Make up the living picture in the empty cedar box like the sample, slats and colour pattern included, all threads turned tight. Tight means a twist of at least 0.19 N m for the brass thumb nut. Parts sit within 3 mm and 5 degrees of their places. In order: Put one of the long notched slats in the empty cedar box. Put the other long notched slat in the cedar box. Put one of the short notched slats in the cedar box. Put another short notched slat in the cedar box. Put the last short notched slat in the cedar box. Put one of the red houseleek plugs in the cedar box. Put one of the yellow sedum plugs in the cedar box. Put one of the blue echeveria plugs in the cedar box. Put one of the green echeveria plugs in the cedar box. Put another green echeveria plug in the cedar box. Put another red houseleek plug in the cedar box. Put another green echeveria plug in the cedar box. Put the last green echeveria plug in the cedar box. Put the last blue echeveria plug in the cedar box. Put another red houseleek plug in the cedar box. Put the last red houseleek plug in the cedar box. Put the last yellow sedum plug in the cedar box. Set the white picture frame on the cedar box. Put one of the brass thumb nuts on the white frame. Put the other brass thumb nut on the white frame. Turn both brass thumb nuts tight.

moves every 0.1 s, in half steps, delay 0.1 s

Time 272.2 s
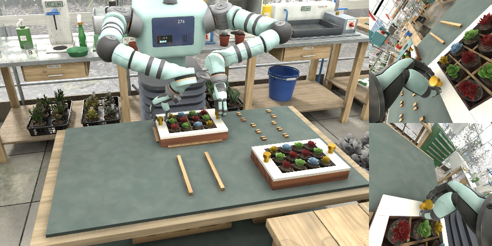C529 R477654531500600500403500526031t512517605i518562606m503561605e434586541 L534654543499600500465499594031t513483604i518439605m504439605e595586584

L502498502500496498500
hold
Rt500503500i500495500m500498500 Lt500498500i500501500m500502500
R498498502t500506500i500493500m500495500 Lt500495500i500504500m500505500
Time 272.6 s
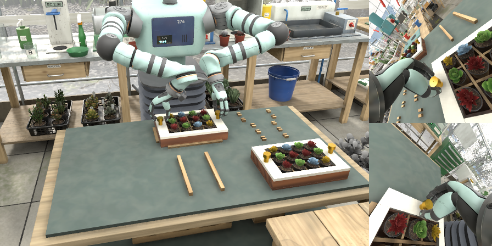C529 R477654531500600500401500515031t512517605i518562606m503561605e434586540 L534653543499600500455500589031t513483604i518439605m504439605e592586582

Rt500506500i500493499 Lt500495500
Rt500506500i500492499m500495500 Lt500498500i500503500m500505500
Rt500505500i500498500m500495500 Lt500501500i500504501m500505500
Rt500500499m500495500 Lm500505500
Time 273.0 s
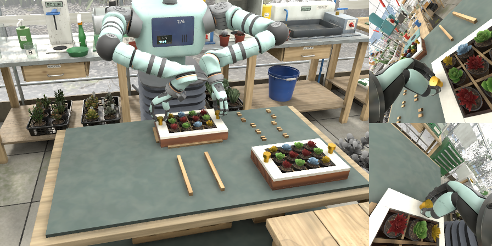C529 R477654531500600500401500516021t513522605i518556606m503557605e434586540 L534653543500600500455500589025t512480605i518442605m504444605e592586582

Rt500504499i499496499m500499500 Li500505500m500505500
Rt501508498i499493498m501499499 Li500507500m500505500
Rt501510497i499492497m501498498 Li500505500m500503500
Rt501509498i500493498 Lt501494499i499503499m500501499
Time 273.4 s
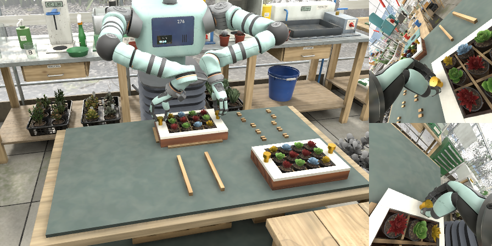C529 R477654531500600500401500516019t513523605i518555606m503555606e433586540 L534653543500600500455500589021t512481605i518447606m504449606e592586582

Rm500497499 Lt501489498i499505497m500501498
L497498504t501487497i499507497m500503498
R500496502500506500500i499493498 L497498504500504500500
R499498504500542500500 L497498504502540500500i499509498m500504499
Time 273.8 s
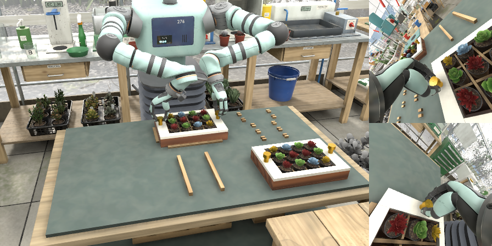C529 R477654531500600500401500516018t513524605i519554606m503555605e434586540 L534654543500600500456500590018t512479604i518447605m503450605e592586582

R497498504500584500500 L500498502502584500500e555494552
R499496504500606500500t501510498i499492498 L499498504500606500500i500510497
R499496504500610500500t501510497 L499498506500610500500
R500498502500608500500t501511497i499491498m500496499 L499500506502610502500e530456534
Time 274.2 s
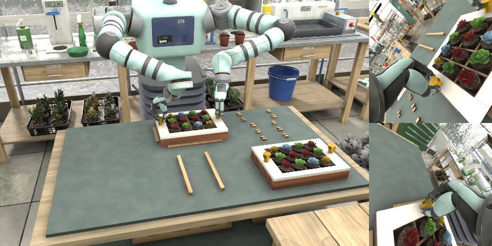C529 R477654531500600500431500572018t513524605i518555606m503555605e433584540 L534654543501600501516499599017t513478604i518447606m503450605e601584591

R500498502500602500500e455500499 L496500507502608502500e501430504
R500496502500584500500i499490497 L498498508500588502500e476420479
R500496502500564500500t500510497m500496498 L501498504500564502500e469436473
R499496504500552498500e462512507 L504498503500552500500e485478483
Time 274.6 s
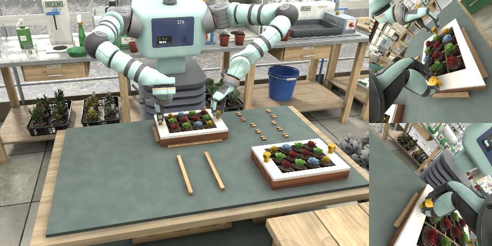C529 R477654531499600500494500600018t513525604i518555606m503555606e424584540 L534654543501600500577499563017t511477604i518446606m503449606e603571593

R501498504500550498500e458520508 L502498502500550500500
R501498504498562500500 L501498504502564500500
R502496502498586502500 L501498504502588500500
R502496502500604500500 L501498504502604502500
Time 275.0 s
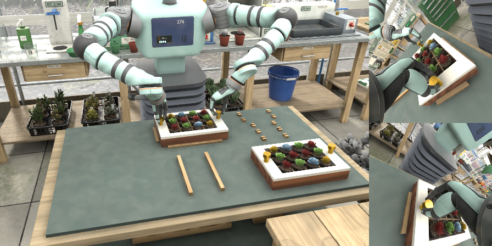C529 R477654531499600500540501592018t512523604i518554605m503554605e413586542 L534654543501600500597499523017t513477604i518446606m503450605e602574592

R500498502500608498500e421484527 L501498504502610502500e454546454
R498498502500608498500 L501498504500612500500
R498498500498610500500 L503498505500612500500
R500498500498598500500e479434512 L504496503500598500500
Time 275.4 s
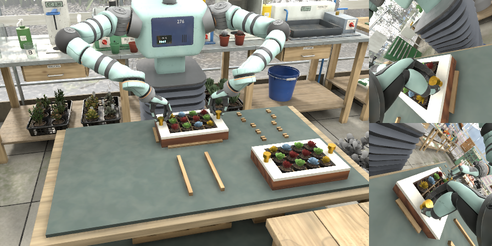C529 R477654531499600500595501532018t512525604i518555606m503555605e397582547 L534654543500600500582500443017t512477604i518446606m503449606e594585583

R500498500498574500500 L504496501500574498500
R500498502500556500500e517450497 L504498501498558498500
R499498504502550500500e491504504 L504498501498554498500
R501498504502562502500e463564513 L504496501498562498500t501491498m501505497
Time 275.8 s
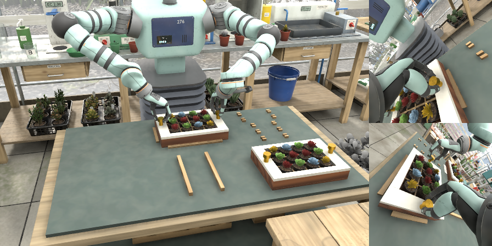C529 R477654531500600501598500478018t512525604i518555606m503555605e396569549 L534654543499600500539500408017t512477604i518446606m503449606e583587575

R500498502500584502500e467594514 L504496501498582498500
R496498499496602501500 L504496503498600498500
R496498499496608501500 L502496500498606498500e453488481
R498498500498610502500 L502496500500608498500
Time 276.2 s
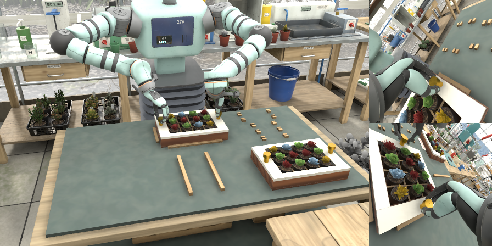C529 R477654531500600502564501423018t513525604i518555606m503555605e391584551 L534654543500600500475500403017t511478604i518447606m504450605e574586570

R498498500498612502500 L502496500500610498500
R498496500497594504500 L502496500500592500500
R500496500497548504500 L500496500500548500500t503490498m500504499
hold
